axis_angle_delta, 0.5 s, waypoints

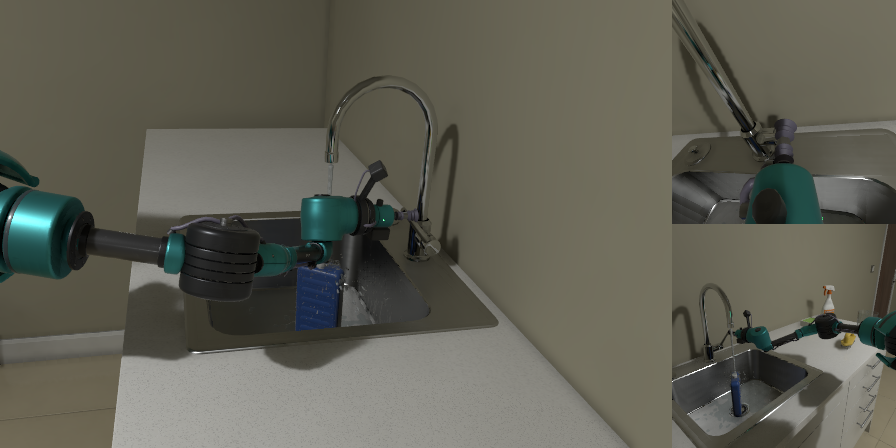R 644 -526 1037, 81 -58 -11, -58 -81 -1, 40. Camera -331 -916 1444, 80 45 -38, 51 -86 6

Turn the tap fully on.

position: -4.0 0.6 5.7; rotation: 0.59 0.81 0.00 17.1
